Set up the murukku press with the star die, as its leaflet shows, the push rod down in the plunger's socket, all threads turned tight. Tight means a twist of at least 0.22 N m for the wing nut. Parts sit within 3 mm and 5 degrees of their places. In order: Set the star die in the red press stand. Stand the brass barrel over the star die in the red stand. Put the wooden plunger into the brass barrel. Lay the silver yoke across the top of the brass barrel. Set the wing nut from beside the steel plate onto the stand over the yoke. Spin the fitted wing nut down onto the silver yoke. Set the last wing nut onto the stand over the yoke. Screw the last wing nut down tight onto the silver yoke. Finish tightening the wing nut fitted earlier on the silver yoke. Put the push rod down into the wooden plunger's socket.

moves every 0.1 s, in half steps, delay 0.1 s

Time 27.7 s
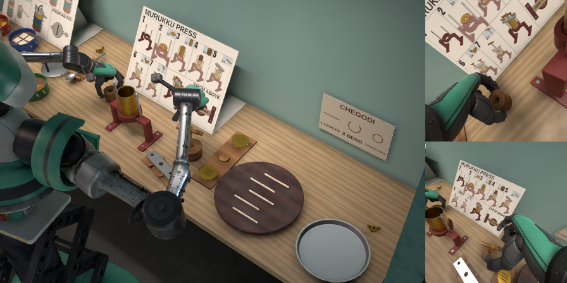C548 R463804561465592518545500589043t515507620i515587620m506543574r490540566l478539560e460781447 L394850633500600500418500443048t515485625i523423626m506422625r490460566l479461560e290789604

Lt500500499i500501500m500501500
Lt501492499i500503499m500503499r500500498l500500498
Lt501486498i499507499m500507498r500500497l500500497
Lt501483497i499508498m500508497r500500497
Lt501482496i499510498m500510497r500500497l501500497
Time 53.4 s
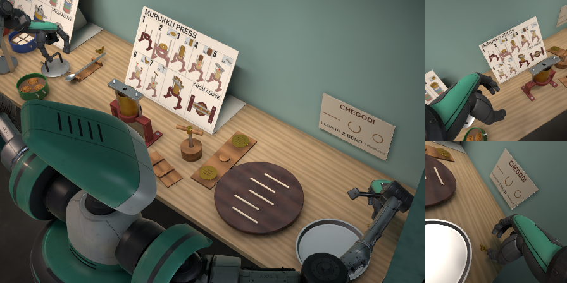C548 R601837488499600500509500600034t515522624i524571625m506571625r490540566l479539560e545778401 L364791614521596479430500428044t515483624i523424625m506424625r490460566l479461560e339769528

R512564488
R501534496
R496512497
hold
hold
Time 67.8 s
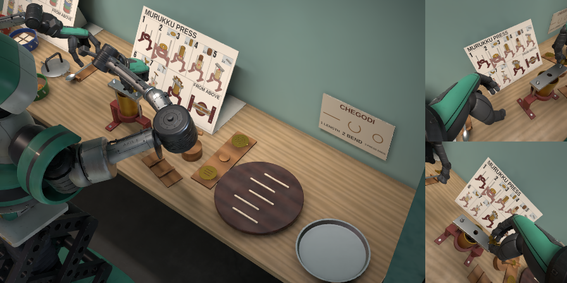C548 R426801584500600500550500587009t516532624i524556626m506557625r489543556l478542551e466756493 L385804622525592470424500436044t515483624i523424625m506424625r490460566l479461560e269773607

R504506501t501514495m499495497
R502506500
R500508500
R498512498
R498516498t502512497i498492497m500497499
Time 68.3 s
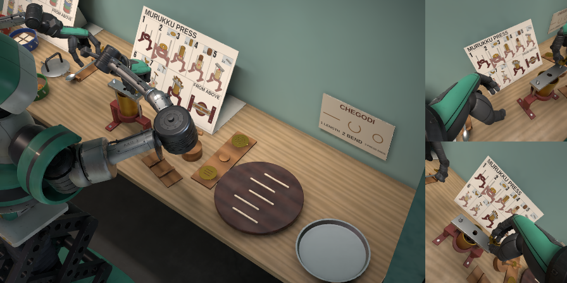C548 R427803585500600500550500587009t515532624i524556626m506557625r489543556l478542551e466757493 L385804622525592470424500436044t515483624i523424625m506424625r490460566l479461560e269773607

R498512498
R498504498
hold
hold
R498502498
R498504498
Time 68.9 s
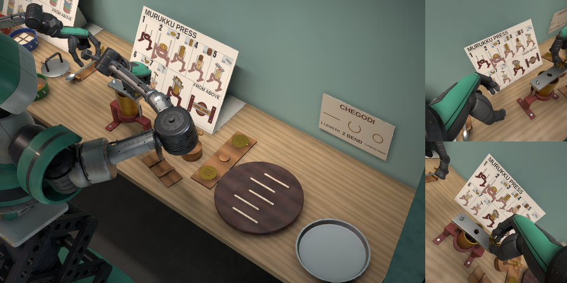C548 R426805585500600500550500587009t515532624i524556626m506557625r489543556l478542551e466758493 L385804622525592470424500436044t515483624i523424625m506424625r490460566l479461560e269773607

R498506498t502513496i498491497m500496498
R500506498500502500500t502514496m500495498
R500506498500516500500t502515496
R500504498500532500500t502516495i498490496m500495498
R500504498500540500500t502517495e485486538
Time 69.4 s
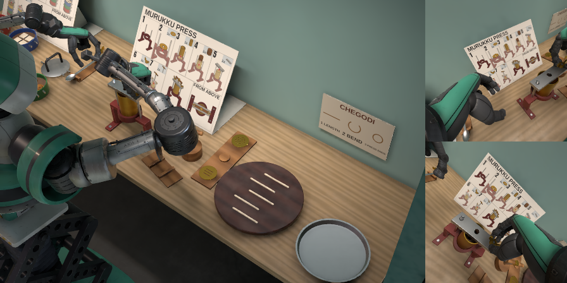C548 R426805585500600500556499583009t515532624i524555626m506556625r489543556l478542551e465758496 L385804622525592470424500436044t515483624i523424625m506424625r490460566l479461560e269773607

R500504498500542500500t503517495
R500504498500544500500
R500504498498540500500
R500504498498526500500
hold
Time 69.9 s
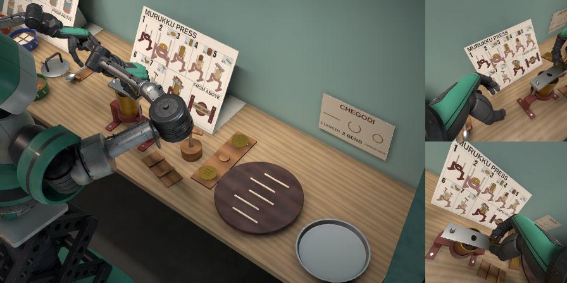C548 R426805585500600501580500561009t514532625i524554625m506557625r489543556l478542551e462755503 L385804622525592470423500436044t515483624i523424625m506424625r490460566l479461560e269774607

hold
Rt503513496i498493497m500495498
Rt501504499i499498499m500498499
Rt500499500i500501500m500501500
Rt500499500i500501500m500502500
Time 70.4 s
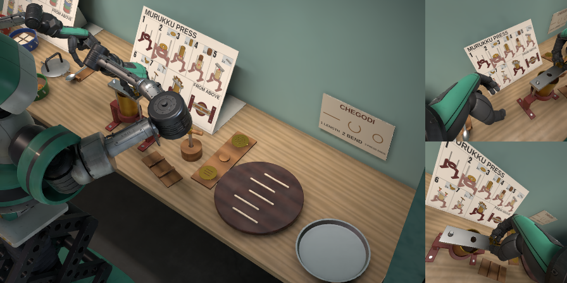C548 R427805585500600500582500557010t514531625i524555625m506557625r489543556l478542551e462755504 L385804622525592470424500436044t515483624i523424625m506424625r490460566l479461560e269774607

Rt500499500i500502500m500502500
Rt500498500i500502500m500503500
Rt501495500i500507500m500506500r500499501l500499501
Rt501490499i501515499m500511500r500500503l500500503
Rt501488500i500518500m500514501r500499504l500499504
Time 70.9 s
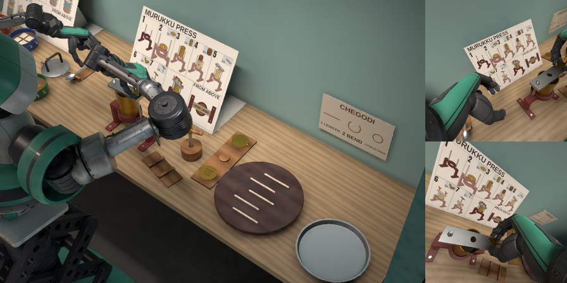C548 R427806585500600500582500557020t514527625i524561625m506563625r490543557l478542552e462755504 L385804622525592470423500436044t515483624i523424625m506424625r490460566l479461560e269774607

Rt500493500i500512500m500511500l501498506
R498500498r501497504l501498504
Rr500498504l501500502
Rr500499505l501500502
R498498498r500500502
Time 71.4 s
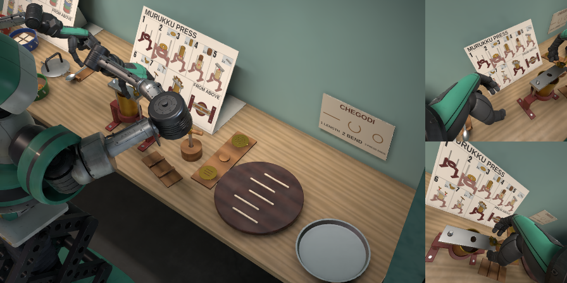C548 R427806585500600500582500557043t515518624i524575625m506576625r490540563l478540558e462755504 L385804622525592470424500436044t515483624i523424625m506424625r490460566l479461560e269774607

R498496500r500500502
R497494506
R497494516
R502496527
R506500534
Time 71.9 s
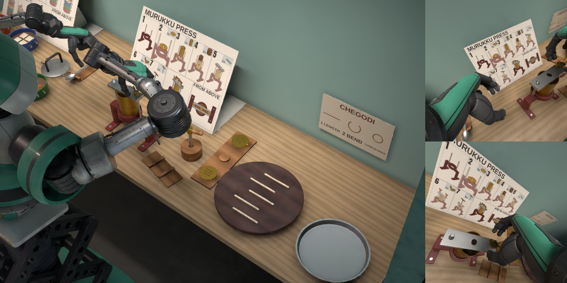C548 R427805587500600500582500557043t515518625i524575625m506576625r490540566l479540559e461755505 L385804622525592470424500436044t515483624i523424625m506424625r490460566l479461560e269774607

R519502532
R530502523
R539502509
R541500495t501504499
R536500480e513500470
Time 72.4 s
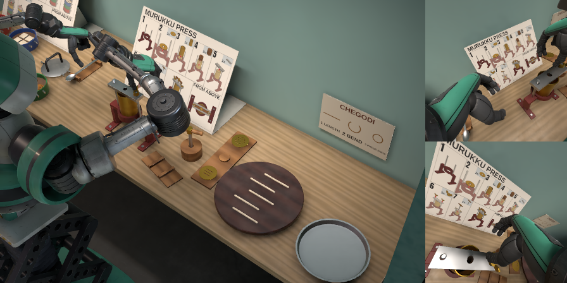C548 R434805593500600500582500557046t517514625i524575625m506576625r490540566l479540559e461757506 L385804622525592470424500436044t515483624i523424625m506424625r490460566l479461560e269774607

R525500470t498506499
R509500461
R495502459t496503500
R478502464t495500500
R466502476500500500500t495497501
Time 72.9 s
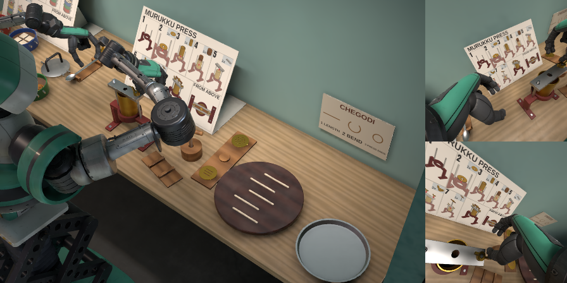C548 R437805586500600500582500557037t517524624i524575625m506576625r490540566l479540559e464756500 L385804622525592470424500436044t515483624i523424625m506424625r490460566l479461560e269774607

R459500491t496495501
R458500507t498494501
R468500521t501494500
R478500531t503494500
R494500535e484498534
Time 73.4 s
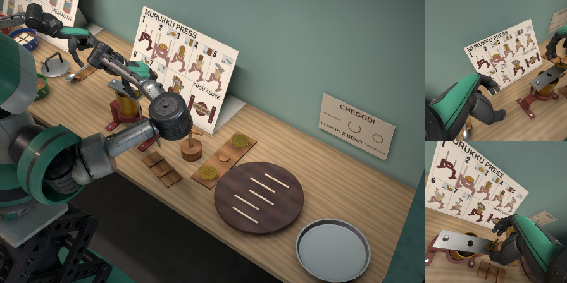C548 R428805588500600500582500557043t510517624i524575625m506576625r490540566l479540559e461756506 L385804622525592470423500436044t515483624i523424625m506424625r490460566l479461560e269774607

R508500536t506498501e490498521
R524500526
R534500516t506503500
R538502500t504506500
R537502486t502508500
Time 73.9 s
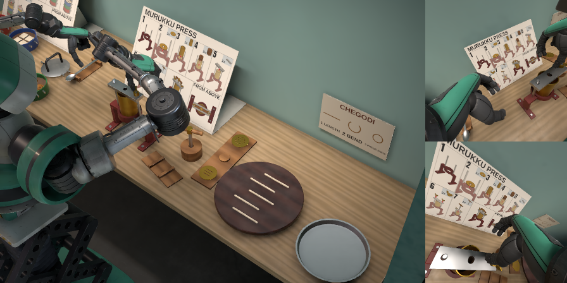C548 R432805594500600500582500557049t517512625i524575625m506576625r490540566l479540559e460756508 L385804622525592470424500436044t515483624i523424625m506424625r490460566l479461560e269773607

R527500472t500508500
R515500462t498508499
R499500459t496506499
R484500461t494503499
R471500471t494499500
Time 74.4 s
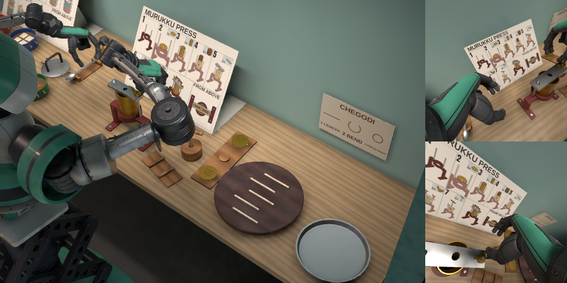C548 R437805587500600500583500556037t519524624i524575625m506576625r490540566l479540559e464757500 L385804622525592470424500436044t515483624i523424625m506424625r490460566l479461560e269774607

R463500481t495496500e494492511
R460502499t496494501
R461502514t498492501
R473502528t501492501
R486500536t503493501
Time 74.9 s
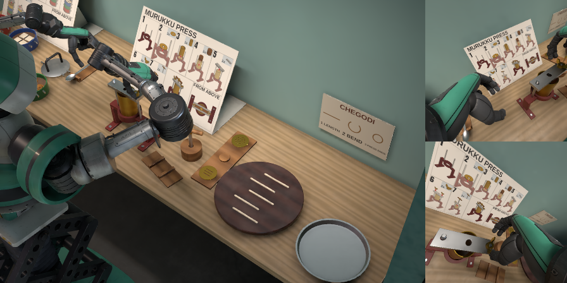C548 R428806587500600500582500557041t510519624i524575625m506576625r490540566l479540559e462755505 L385804622525592470424500436044t515483624i523424625m506424625r490460566l479461560e269773607

R502500537t505495501
R515500533t506499500
R529500521t506502500
R535500508t505505500
R538502492t504507500
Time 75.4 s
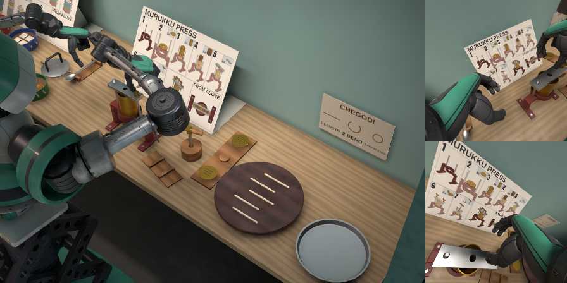C548 R432806593500600500582500557050t515511625i524575625m506576625r490540566l479540559e460756508 L385804622525592470424500436044t515483624i523424625m506424625r490460566l479461560e269773607

R534502479t502509499
R522500467t499509499e511498471
R507500461t497508499
R491500460t495505500
R478502464t493501500
